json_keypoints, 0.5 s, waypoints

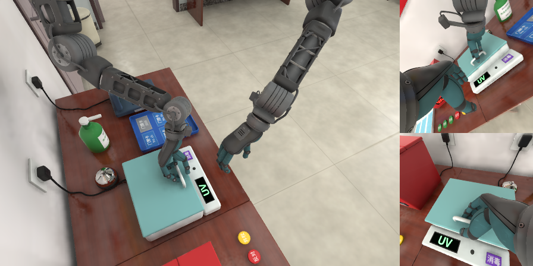R 442 113 115, 31 48 -82, 41 -85 -34, 22, tips 15 28 124, 24 66 126, 6 63 125, -10 39 68. L 427 280 192, 19 9 -98, -44 90 0, 62, tips 15 -8 125, 21 -85 125, 4 -85 126, -13 -86 122. Base. Camera 771 172 809, -58 0 -81, -1 100 1
{"right": {"points": [404.2, 55.7, 213.1, 433.3, 130.9, 121.9, 450.6, 95.6, 107.8], "thumb": [14.7, 28.0, 124.2], "index": [24.0, 66.3, 125.6], "middle": [6.3, 63.2, 124.7], "ring": [-9.9, 39.3, 67.9]}, "left": {"points": [403.7, 268.6, 309.6, 408.7, 316.8, 192.3, 444.5, 242.7, 192.3], "thumb": [15.0, -8.0, 124.5], "index": [21.0, -85.3, 125.5], "middle": [4.1, -85.4, 125.6], "ring": [-12.7, -85.7, 121.7]}, "base": [0.0, 0.0, 0.000]}

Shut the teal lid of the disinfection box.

{"right": {"points": [401.4, 46.9, 221.6, 420.3, 145.3, 140.0, 459.6, 64.6, 107.6], "thumb": [14.8, 8.9, 124.1], "index": [24.0, 84.3, 125.6], "middle": [4.2, 115.5, 121.8], "ring": [-10.1, 40.3, 67.5]}, "left": {"points": [403.6, 268.5, 309.8, 408.6, 316.7, 192.6, 444.4, 242.6, 192.5], "thumb": [15.1, -7.7, 124.6], "index": [21.0, -85.2, 125.5], "middle": [4.2, -85.8, 125.6], "ring": [-12.6, -86.3, 121.7]}, "base": [0.1, 0.1, 0.000]}
